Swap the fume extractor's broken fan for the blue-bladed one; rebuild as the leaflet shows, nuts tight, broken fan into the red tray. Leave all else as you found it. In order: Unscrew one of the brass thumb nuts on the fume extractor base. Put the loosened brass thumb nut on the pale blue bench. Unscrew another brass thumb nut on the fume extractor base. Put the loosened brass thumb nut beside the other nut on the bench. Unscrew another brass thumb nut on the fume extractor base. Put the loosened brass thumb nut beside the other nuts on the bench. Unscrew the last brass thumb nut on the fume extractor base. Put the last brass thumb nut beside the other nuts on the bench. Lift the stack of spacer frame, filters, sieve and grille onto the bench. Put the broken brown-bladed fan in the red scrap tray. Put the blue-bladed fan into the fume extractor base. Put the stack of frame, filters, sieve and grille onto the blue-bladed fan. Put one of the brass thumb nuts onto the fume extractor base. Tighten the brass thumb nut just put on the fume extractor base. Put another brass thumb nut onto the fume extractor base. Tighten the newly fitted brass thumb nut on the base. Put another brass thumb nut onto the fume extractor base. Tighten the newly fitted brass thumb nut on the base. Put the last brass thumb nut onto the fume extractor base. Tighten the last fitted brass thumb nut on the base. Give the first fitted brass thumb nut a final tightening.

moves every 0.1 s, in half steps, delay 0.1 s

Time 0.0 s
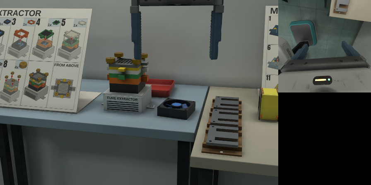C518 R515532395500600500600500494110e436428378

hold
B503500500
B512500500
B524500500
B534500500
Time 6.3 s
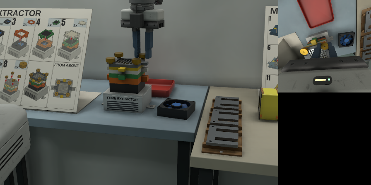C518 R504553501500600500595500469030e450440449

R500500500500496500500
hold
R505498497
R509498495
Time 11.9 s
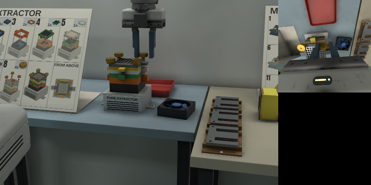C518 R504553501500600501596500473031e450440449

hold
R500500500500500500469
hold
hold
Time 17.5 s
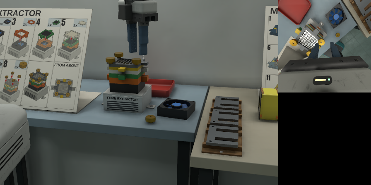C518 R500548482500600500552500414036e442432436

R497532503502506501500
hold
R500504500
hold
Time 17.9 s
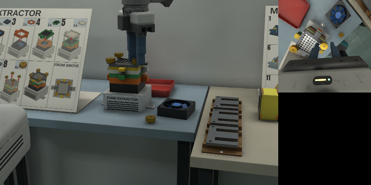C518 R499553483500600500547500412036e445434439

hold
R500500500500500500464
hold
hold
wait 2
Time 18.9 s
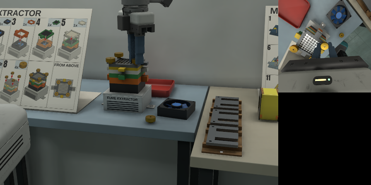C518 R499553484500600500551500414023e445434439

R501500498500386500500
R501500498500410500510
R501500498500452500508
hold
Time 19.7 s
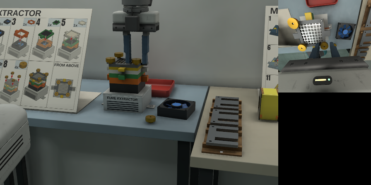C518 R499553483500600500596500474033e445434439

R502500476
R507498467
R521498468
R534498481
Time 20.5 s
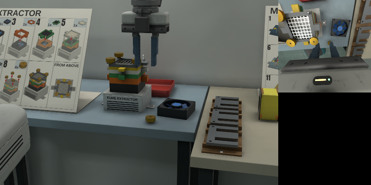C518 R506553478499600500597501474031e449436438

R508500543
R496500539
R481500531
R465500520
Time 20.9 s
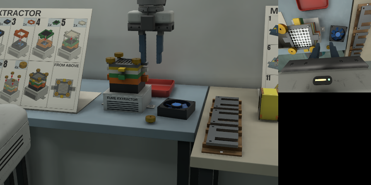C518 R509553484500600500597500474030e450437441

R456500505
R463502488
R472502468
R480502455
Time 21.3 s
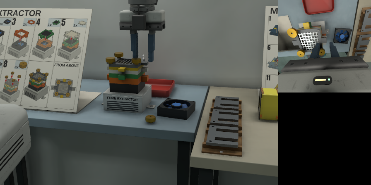C518 R502553487500600501596500473032e446435440

R493500452
R505500463
R520500470
R534500479
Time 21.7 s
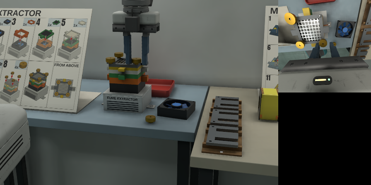C518 R499553480499600501596501474032e445434437

R542500493
R534500510
R525500526
R516500540
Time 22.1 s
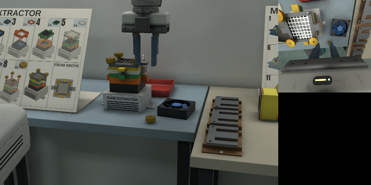C518 R506553477499600500597501474031e448435437

R507500545
R495500537
R481500529
R468500520
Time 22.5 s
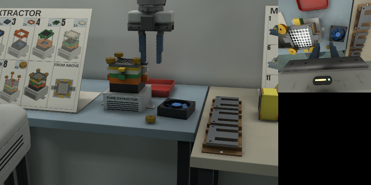C518 R508553485500600500597500474030e450437442

R458500507
R462502489
R469502469
R479502454
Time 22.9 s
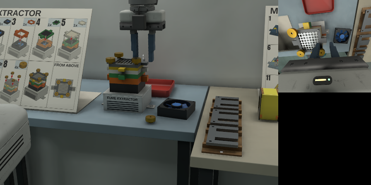C518 R502553487500600501596500473032e446435440

R494500454
R505500463
R520500470
R534500479
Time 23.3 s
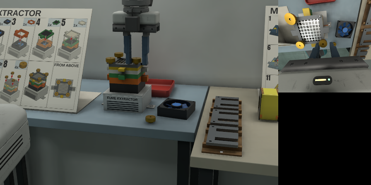C518 R499553479499600500596501474032e445434437

R541500495
R534500510
R525500526
R518500538
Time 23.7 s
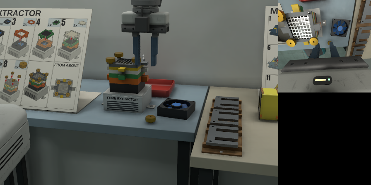C518 R505553477499600500597501474031e448435437

R508500543
R495500537
R481502531
R467502517
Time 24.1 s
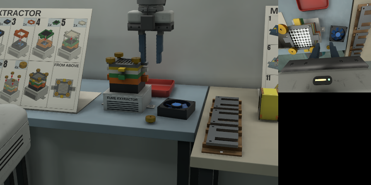C518 R508553485500600500596500474030e450437442

R461502503
R466502487
R472502471
R480502465
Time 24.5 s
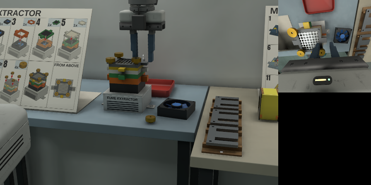C518 R501553487500600501596500473032e446435440

R490500481
R493500496
hold
hold
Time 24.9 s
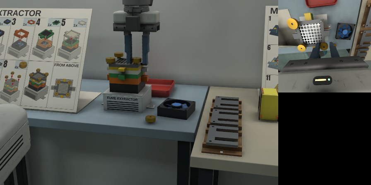C518 R499553483500600500596500473031e445434439

hold
R499500502500500500469
hold
hold
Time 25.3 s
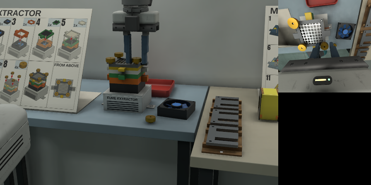C518 R499553483500600500596500474025e445434439

hold
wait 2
R500496500
R500490500
R500488500
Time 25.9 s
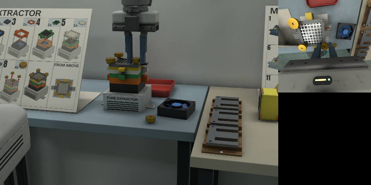C518 R499553483500600500596500474023e444434439

hold
R500498500
hold
hold
R500482497
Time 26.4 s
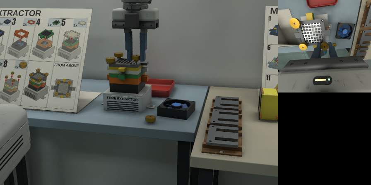C518 R499552483500600500596500474023e444434438

R499470492
R496492473
R493530458
R492562447
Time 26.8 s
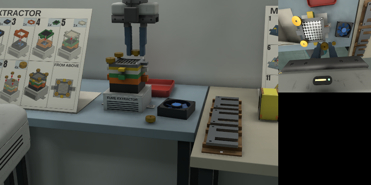C518 R498550480500600500596500474023e443432436

R492574444
R491578443
R491578448
R493580458
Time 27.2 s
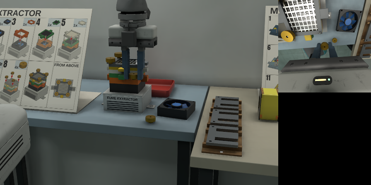C518 R497563470500600500596501474023e447434436

R494582469
R497576482
R498564493
R498544499
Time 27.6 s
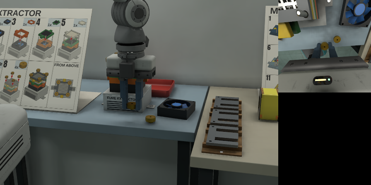C518 R496581463500600500596500473023e459442441

R500528500
R500514500
hold
hold
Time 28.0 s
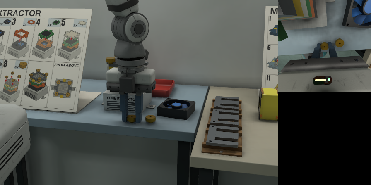C518 R496586463500600500596500473023e462444443

R500502500500500500512
hold
hold
hold
R500500500
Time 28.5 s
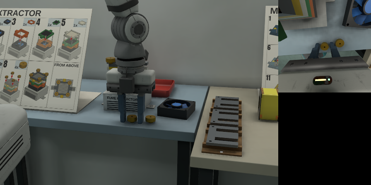C518 R496587463500600500596500473035e462444443

hold
R500488500
R500466500
R499438502500502500500
R496412507500504500500
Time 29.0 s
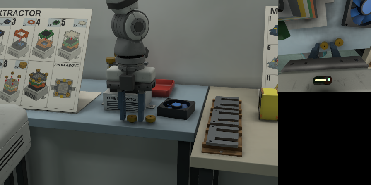C518 R496584463500600500596500473035e460442441

R492398516500510500500
R483394530500516500500
R474402546500526500500
R467412561500534500500
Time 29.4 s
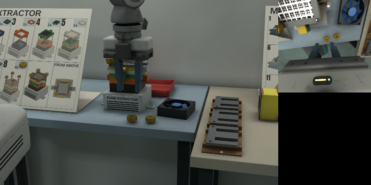C518 R493561467500600500594500465035e442431433

R462422570500540500500
R460430573500544503500
R462460567502558501500
R469504555502580501500
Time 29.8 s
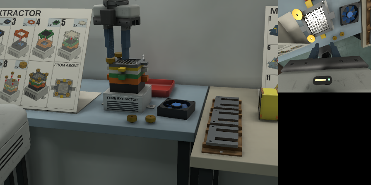C518 R486547480500600500582500443035e434429432

R479536537502576501500
R490546518502546501500
R497534503500518500500
hold
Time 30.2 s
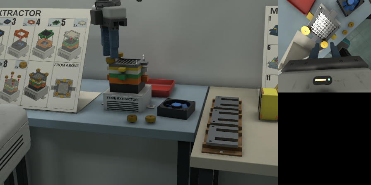C518 R482551488500600500548500412035e435430438

hold
R500500500
hold
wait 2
R502500501
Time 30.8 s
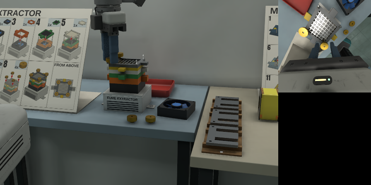C518 R482553488500600500546500411035e436431439

hold
hold
hold
R500500500500500500464
hold
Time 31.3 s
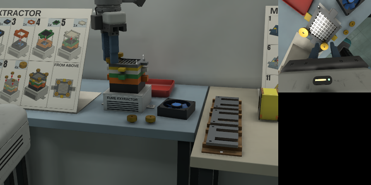C518 R482553488500600500546500411035e436431439

hold
hold
hold
hold
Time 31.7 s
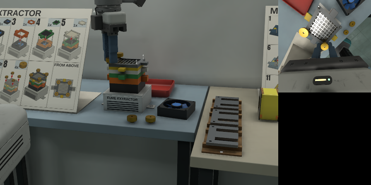C518 R482553488500600500546500411023e436431439

R500498500500492500500
R500498500500454500500
R500498500500412500500
R500498500500390500500
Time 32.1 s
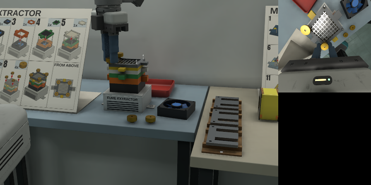C518 R482553488500600500564500423023e436431439

R501498498500394500510
R501498498500430500508
hold
hold
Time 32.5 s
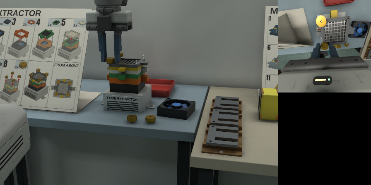C518 R482553488500600500596500473031e436431439

hold
R504500498
R508500494
R504500483
R502500470
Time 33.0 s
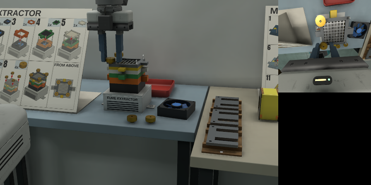C518 R483553488500600500596500473032e436431439

R513500466
R529500472
R539500488
R539500504
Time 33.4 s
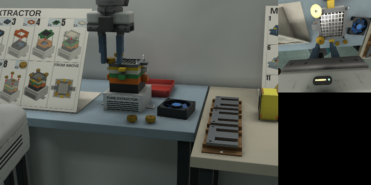C518 R484553482499600500596501473031e437430436

R529500519
R521500534
R514500543
R504500542
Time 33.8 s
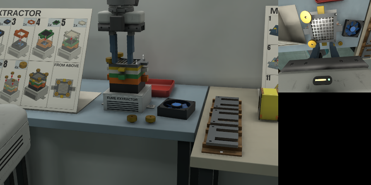C518 R490553484500600500596500474030e440432438

R489500535
R473500527
R461502512
R461502496
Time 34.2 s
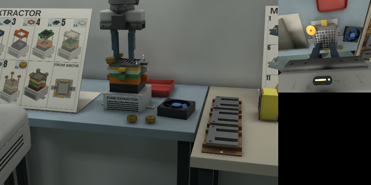C518 R490553492500600500596500473030e440433442

R468502479
R474502463
R486502452
R498500456
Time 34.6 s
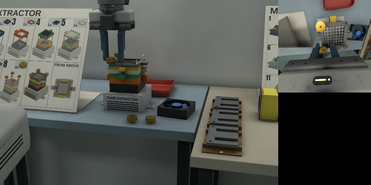C518 R483553490500600501596500473031e437432439

R513500466
R527500473
R540500487
R540500502
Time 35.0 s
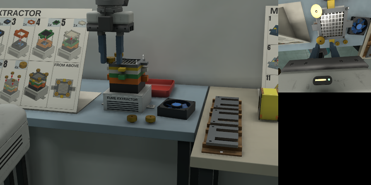C518 R484553482499600501596501473031e436430436

R530500520
R521500534
R511502543
R502502541
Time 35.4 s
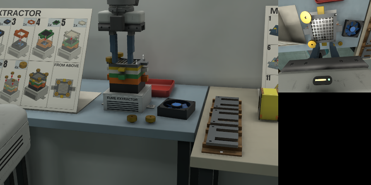C518 R490553484500600500596500474030e440432438

R490502534
R473502527
R460502513
R460502498
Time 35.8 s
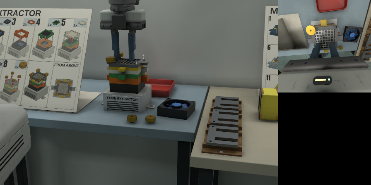C518 R490553492501600500596500473030e440433442

R468502479
R475502461
R486502452
R498500456
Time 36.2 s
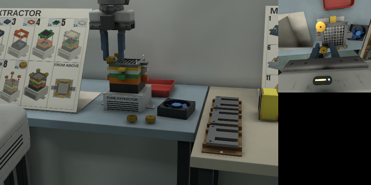C518 R483553488500600501596500473032e436431438

R513500466
R527500473
R540500487
R540500502
